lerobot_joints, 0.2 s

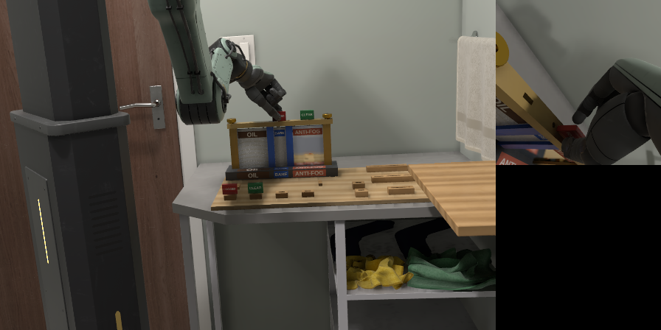R joints -50 29 82 -36 -71 -2, 625 436 200, 44 -38 -81, 75 65 10, 11, tips 20 35 148, 21 77 150, 8 53 88, -13 48 80. Torso joints 721. Base. Camera -390 -937 444, 53 82 -23, 83 -56 -7
{"j1.pos": -50.0, "j2.pos": 29.1, "j3.pos": 81.8, "j4.pos": -36.5, "j5.pos": -70.7, "j6.pos": -1.8, "grip.pos": 10, "thumb_x.pos": 19.9, "thumb_y.pos": 34.5, "thumb_z.pos": 148.2, "index_x.pos": 20.6, "index_y.pos": 76.9, "index_z.pos": 150.0, "middle_x.pos": 8.2, "middle_y.pos": 53.3, "middle_z.pos": 88.4, "ring_x.pos": -13.4, "ring_y.pos": 48.1, "ring_z.pos": 79.7, "t1.pos": 721.4, "forward.pos": 0.0, "left.pos": 0.0, "turn_left.pos": 0.0}

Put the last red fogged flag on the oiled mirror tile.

{"j1.pos": -50.0, "j2.pos": 29.1, "j3.pos": 81.8, "j4.pos": -36.5, "j5.pos": -70.7, "j6.pos": -1.8, "grip.pos": 8, "thumb_x.pos": 19.8, "thumb_y.pos": 35.7, "thumb_z.pos": 148.2, "index_x.pos": 20.5, "index_y.pos": 76.6, "index_z.pos": 150.0, "middle_x.pos": 8.2, "middle_y.pos": 52.3, "middle_z.pos": 89.6, "ring_x.pos": -13.4, "ring_y.pos": 48.1, "ring_z.pos": 79.8, "t1.pos": 721.4, "forward.pos": -0.2, "left.pos": 0.0, "turn_left.pos": 0.0}
